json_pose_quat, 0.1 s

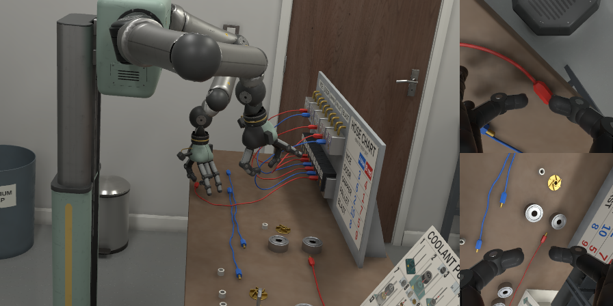R 433 -251 240, 28 14 -95, 82 49 31, 26, tips 0 -23 129, 23 101 131, 0 21 130, -23 103 129. L 264 144 19, 4 -3 -100, -65 76 -5, 22, tips 0 23 129, 23 -84 142, 0 -17 130, -23 -84 142. Base. Camera 236 -1722 818, 6 94 -34, 100 -3 9
{"right": {"position": [0.433, -0.251, 0.240], "rotation": [0.085, 0.489, 0.858, 0.133], "gripper": 0.026, "thumb": [0.000, -0.023, 0.129], "index": [0.023, 0.101, 0.131], "middle": [0.000, 0.021, 0.130], "ring": [-0.023, 0.103, 0.129]}, "left": {"position": [0.264, 0.144, 0.019], "rotation": [0.013, -0.345, 0.938, -0.020], "gripper": 0.022, "thumb": [0.000, 0.023, 0.129], "index": [0.023, -0.084, 0.142], "middle": [0.000, -0.017, 0.130], "ring": [-0.023, -0.084, 0.142]}, "base": [0.000, 0.000, 0.000]}

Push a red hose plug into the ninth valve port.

{"right": {"position": [0.432, -0.251, 0.240], "index": [0.023, 0.103, 0.129], "middle": [0.000, 0.020, 0.130]}, "left": {"position": [0.257, 0.139, 0.037], "rotation": [0.013, -0.345, 0.938, -0.018], "gripper": 0.027, "thumb": [0.000, 0.024, 0.129], "index": [0.023, -0.099, 0.132], "middle": [0.000, -0.021, 0.131], "ring": [-0.023, -0.098, 0.133]}}
